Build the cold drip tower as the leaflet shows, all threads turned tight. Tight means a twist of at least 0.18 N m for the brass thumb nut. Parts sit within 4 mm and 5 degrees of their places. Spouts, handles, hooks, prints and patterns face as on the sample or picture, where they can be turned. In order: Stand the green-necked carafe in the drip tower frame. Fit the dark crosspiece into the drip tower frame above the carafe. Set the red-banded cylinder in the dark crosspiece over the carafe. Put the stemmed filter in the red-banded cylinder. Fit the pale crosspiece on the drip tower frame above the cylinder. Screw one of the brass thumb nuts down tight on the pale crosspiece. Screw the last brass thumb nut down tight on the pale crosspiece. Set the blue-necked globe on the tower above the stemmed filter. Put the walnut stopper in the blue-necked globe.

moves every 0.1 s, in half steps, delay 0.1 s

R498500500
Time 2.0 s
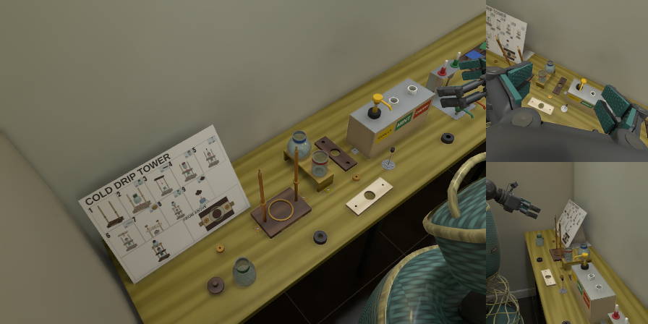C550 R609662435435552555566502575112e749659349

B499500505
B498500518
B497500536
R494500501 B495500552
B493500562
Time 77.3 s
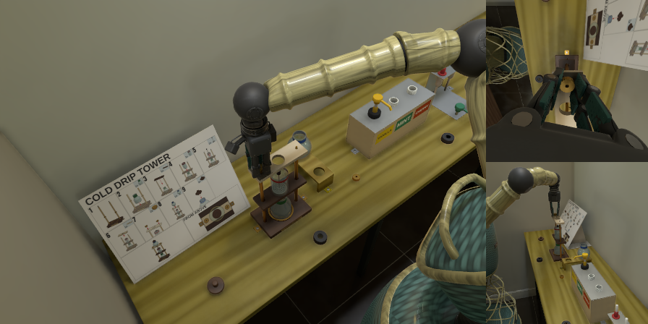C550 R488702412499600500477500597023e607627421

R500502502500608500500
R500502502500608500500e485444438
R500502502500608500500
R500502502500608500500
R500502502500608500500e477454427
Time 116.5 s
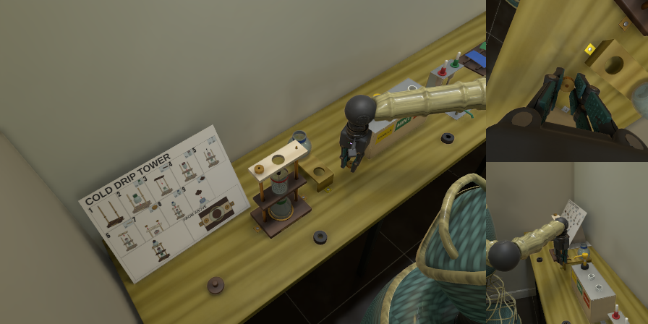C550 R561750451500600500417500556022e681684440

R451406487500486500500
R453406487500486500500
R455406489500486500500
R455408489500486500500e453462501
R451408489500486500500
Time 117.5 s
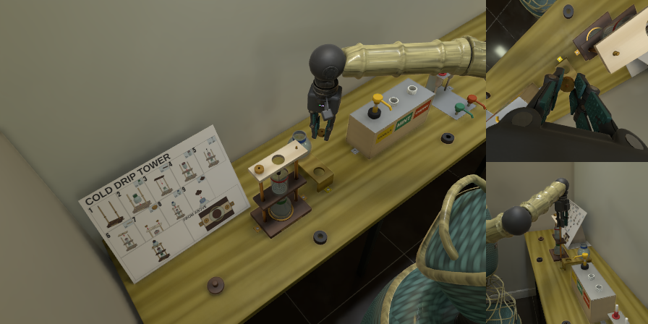C550 R533701443500600500405500531022e653659441

R425472464500482500500
R437486470500484500500e436494505
R457498478500490502500
R475506487500494502500
R489508494
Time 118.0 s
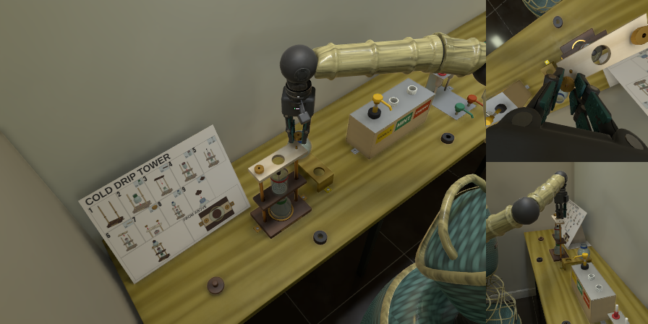C550 R516696435500600500402500518022e635654441

R495508497
hold
hold
hold
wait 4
R500506490
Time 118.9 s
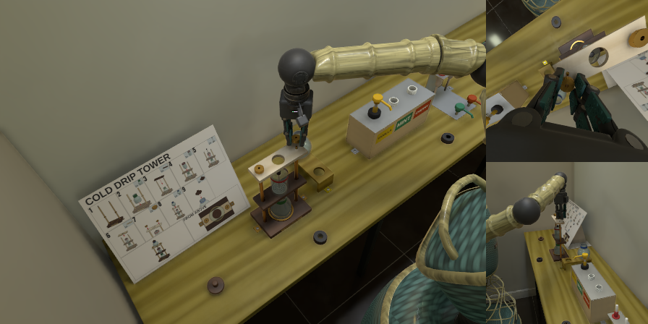C550 R515698434500600500402500518022e634655441

R500514482
R499516486
R499514494
R500512498
R500512500
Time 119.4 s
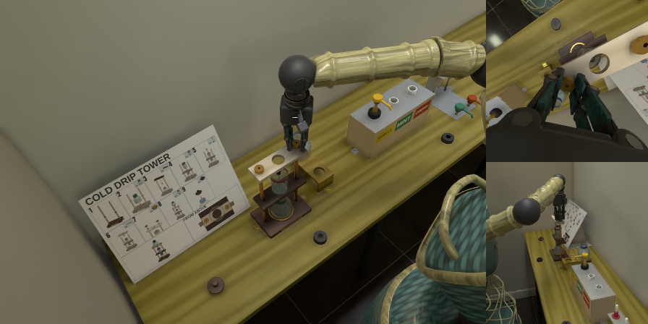C550 R515701431500600500402500518022e634655441

R500506500
hold
hold
R500504500500542498500
R500504500500584498500
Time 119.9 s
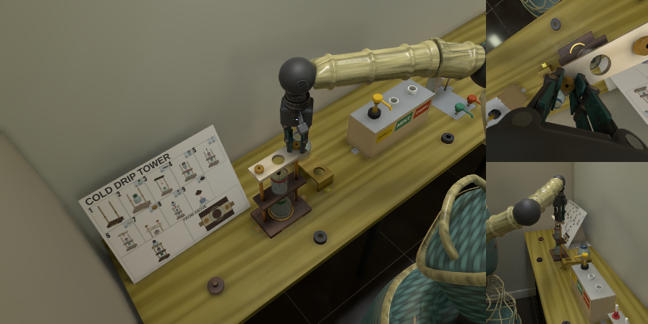C550 R515702431500600500402500521022e634656442

R500504500500602498500
R500504502500604498500
R500504502500604498500e502462479
R500504502500604498500
R500504502500604498500
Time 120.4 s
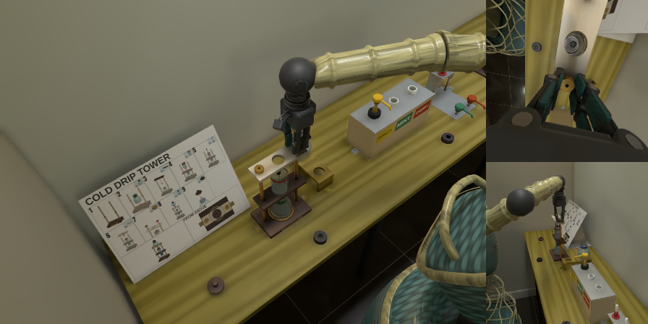C550 R515702431500600500459500591022e635646436

R500504502500604498500
R500504502500604498500
R500504502498604498500
R500504502498604498500
R501504504500604498500e493458465
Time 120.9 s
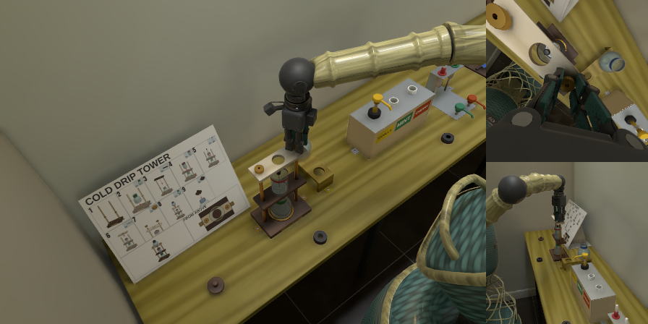C550 R515702431500600501551500586022e635633428

R501502504500604498500
R501502504500604500500
R501502504500604500500
R501502504500604500500
R501502504500604500500
